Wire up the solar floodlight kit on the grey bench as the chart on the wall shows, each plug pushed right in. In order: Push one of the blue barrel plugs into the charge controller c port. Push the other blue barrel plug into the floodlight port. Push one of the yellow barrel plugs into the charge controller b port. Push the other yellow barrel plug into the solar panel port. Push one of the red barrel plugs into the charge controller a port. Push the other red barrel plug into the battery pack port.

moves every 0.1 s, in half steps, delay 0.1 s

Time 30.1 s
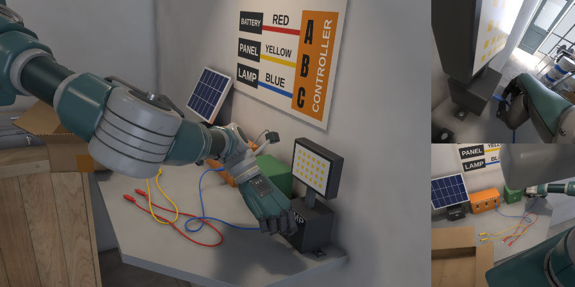C523 R538616404527596504549490413000t518535606i518555609m506545563r490543555l478542550e474541359

R514496513
R514496513
hold
hold
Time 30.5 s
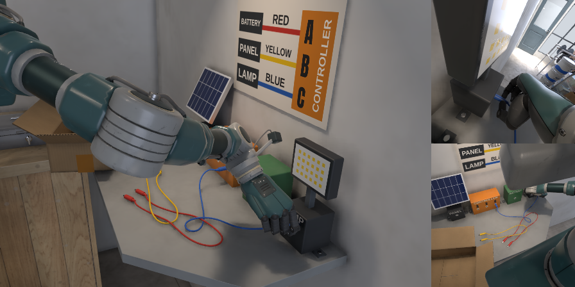C523 R539616404527596504549490413000t517535606i518555609m506545563r490543555l478542550e475541360

R502496510t503515492i504485490
R501496510t501504498i501495497
R500496508t500499500i500501500
R498496507t500498500i500501500
Rt500497500i500501499
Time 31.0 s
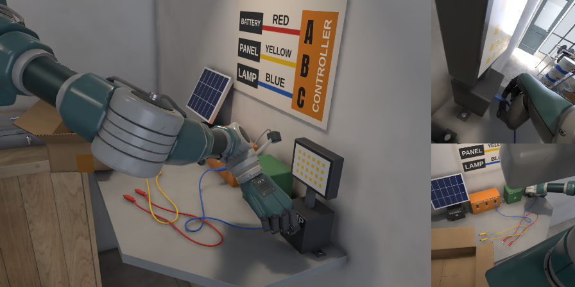C523 R540615405528596504549490413001t517535606i518558609m506545563r490543555l478542550e475541359

R493494504t500497500i500501499
R483474506500494500500t500494500i499506499m500499502r500499502l500499501
R469456516500486502500i499507498m500499506r500499504l500499503
R446460541504468501500t500498500m500498507r500498507l501498506
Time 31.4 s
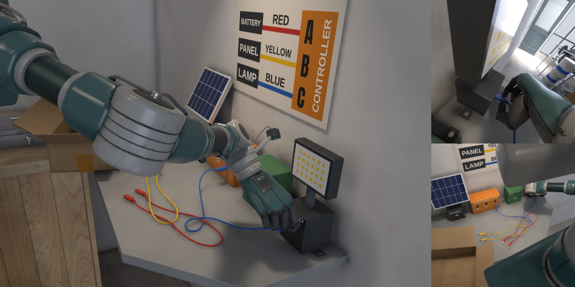C523 R538612407527596505552490415008t517530606i518562609m506545564r490543556l478541551e474538357

R428476564507450502500i500501499m500499507r500500505
R421490576507442502500i500499500m500500506r500500502l500499502
R422498582509442502500t500496500i500502500r500500502l500500502
R424504584509440504500l500499502
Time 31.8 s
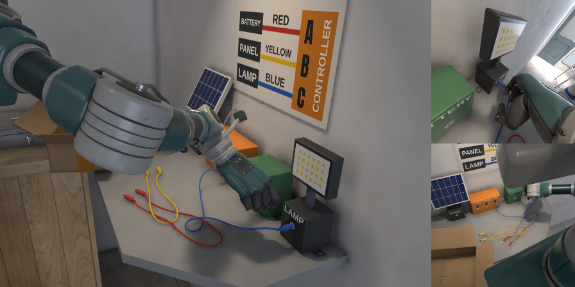C523 R523607421521596519579495438010t517529606i517565607m506543573r490542562l478539556e471536352

R424508584507440504500t500497500e496496491
R426508583509440504500r500500502l500500502e500496498
R426508583509440502500
R426508583509440502500r500499501
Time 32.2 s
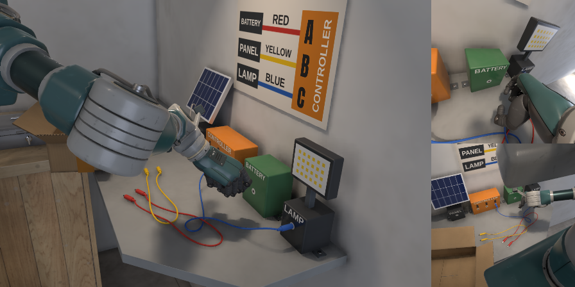C523 R507609439507595531598500478015t517526606i517568607m506544574r490541564l478539559e471537352

R426508583509440504500r500499501
R426508583509440504500l501500500
R427508585509440504500
R427508587509440504500e520508536
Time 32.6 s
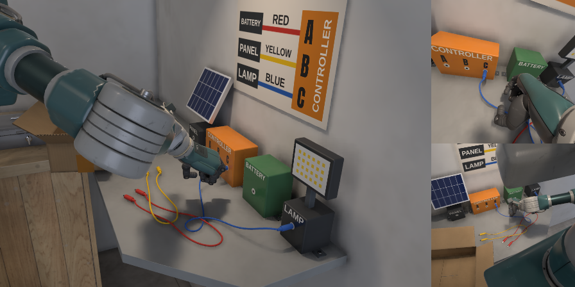C523 R490611457489593536597503523015t517526606i517568607m506544574r490540566l479539559e473540356

R427508587509440502500e524508543
R427510587509442502500e529506555
R427512585509442504500e532502566
R434516579509448504500e529500571
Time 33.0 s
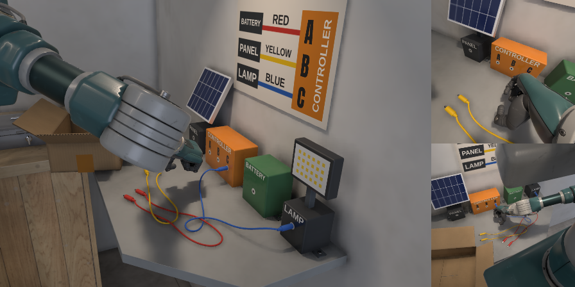C523 R474613476471590533578502563015t517526606i517568607m506544574r490540566l479539559e479541369

R443522566507458502500
R460528545504472501500
R475530525502486501500
R488518509
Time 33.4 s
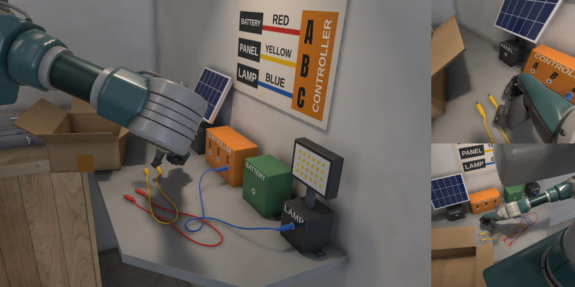C523 R463618488461588527557500582015t517526606i517568607m506544574r490540566l479539559e482543380

R494506501
hold
hold
hold
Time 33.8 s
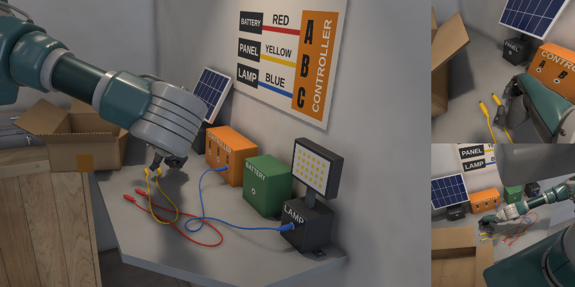C523 R462620488460588528557500582015t517526606i517568607m506544574r490540566l479539559e482544381

hold
hold
R499500502
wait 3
R495506503
R490514509
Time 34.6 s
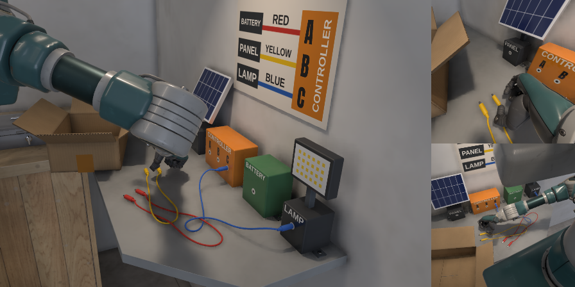C523 R462620489460588528557500582015t517526606i517568607m506544574r490540566l479539559e482544381

R488522511
R488526509
R489524507e490528502
R493520504e489526499
